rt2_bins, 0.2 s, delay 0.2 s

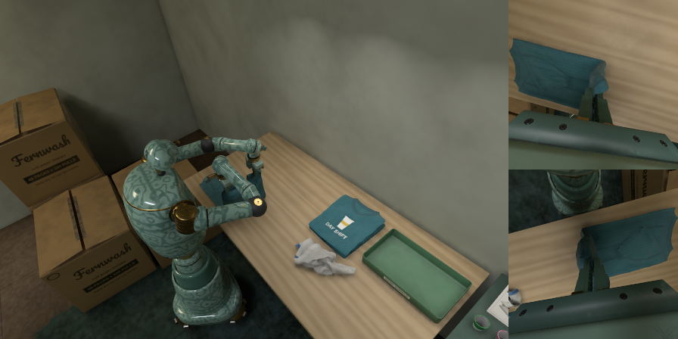R 330 -22 247, -1 14 -99, -5 99 14, 5. L 526 -12 245, -1 14 -99, 5 -99 -14, 6. Base. Camera -9 -1178 1428, 31 68 -67, 84 -53 -14

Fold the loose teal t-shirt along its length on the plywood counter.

0 128 125 128 128 128 128 241 128 125 128 128 128 128 240 128 131 128
